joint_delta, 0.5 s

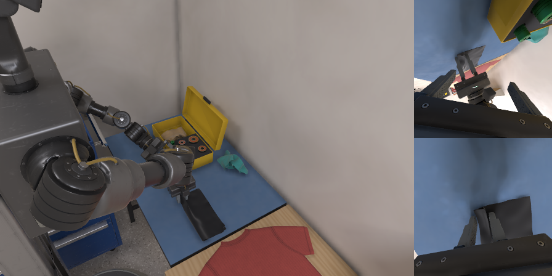R joints 55 -19 -119 35 -50 -7 62, 453 78 14, 4 8 -100, 100 -4 4, 26. L joints 15 46 -53 88 -21 13 166, 457 197 121, 40 -80 -45, 79 5 61, 108. Torso joints 931. Base. Camera 88 -672 1072, 41 64 -65, 85 -52 3

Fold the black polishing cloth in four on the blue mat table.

R497496495480512507489495 L502499500498499501501500 B500500500
